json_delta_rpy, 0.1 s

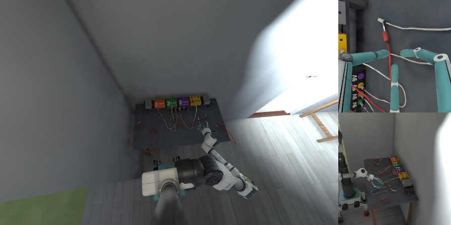R 436 -440 54, 73 -16 -67, -56 42 -71, 28, tips 0 -20 199, 17 10 199, -18 10 200. Base. Camera 36 -20 1188, 47 -7 -88, -15 -99 -1

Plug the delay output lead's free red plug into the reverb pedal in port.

{"arm": {"position": {"x": 4.2, "y": -2.1, "z": -0.2}, "rotation": {"roll": 4.0, "pitch": 1.5, "yaw": -4.5}}}
